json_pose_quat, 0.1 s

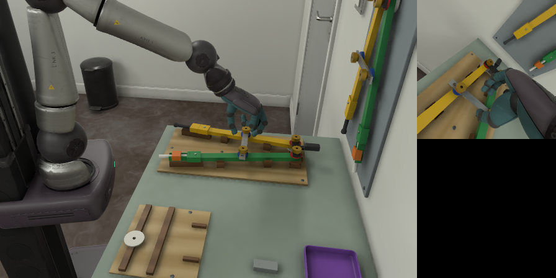R 523 22 89, -1 0 -100, 99 -14 -1, 36, tips 15 22 124, 24 72 125, 6 73 125, -10 39 65, -21 38 59. Base. Camera 334 -785 593, 9 83 -54, 99 -12 -1
{"arm": {"position": [0.523, 0.022, 0.089], "rotation": [0.002, -0.755, -0.655, 0.004], "gripper": 0.036, "thumb": [0.015, 0.022, 0.124], "index": [0.024, 0.072, 0.125], "middle": [0.006, 0.073, 0.125], "ring": [-0.010, 0.039, 0.065], "little": [-0.021, 0.038, 0.059]}, "base": [0.000, 0.000, 0.000]}

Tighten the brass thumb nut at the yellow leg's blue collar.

{"arm": {"position": [0.535, 0.059, 0.089], "rotation": [0.000, -0.851, -0.525, 0.001], "thumb": [0.014, 0.022, 0.124], "ring": [-0.010, 0.040, 0.066], "little": [-0.021, 0.039, 0.060]}}
